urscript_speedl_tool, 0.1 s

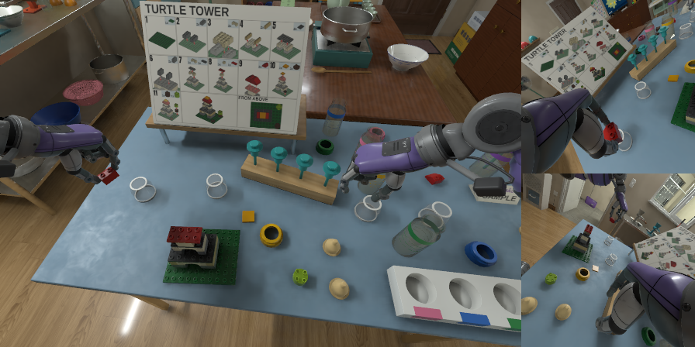R 200 387 254, 0 100 0, -94 0 34, 26, tips 16 19 124, 15 75 125, 7 43 74, -10 40 66. L -325 382 303, 0 100 1, -54 0 -84, 16, tips 14 -24 124, 15 -65 125, 7 -45 63, -10 -43 56. Base. Head 0 52. Camera 1314, 0 79 62, 100 0 0

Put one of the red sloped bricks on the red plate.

speedl(in_tool([0.000, 0.000, 0.000, 0.00, 0.00, 0.00]), a=5) # right
rq_move(186) # right
set_thumb([0.000, 0.000, 0.000]) # right
set_index([0.000, 0.000, 0.000]) # right
set_middle([0.000, 0.000, 0.000]) # right
set_ring([0.000, 0.000, 0.000]) # right
speedl(in_tool([0.000, 0.000, 0.000, 0.00, 0.00, 0.00]), a=5) # left
rq_move(254) # left
set_thumb([0.000, 0.000, 0.000]) # left
set_index([0.000, 0.000, 0.000]) # left
set_middle([0.000, 0.000, 0.000]) # left
set_ring([0.000, 0.000, 0.000]) # left
set_base([-0.025, -0.164, 0.17])
set_head([0.00, 0.00])
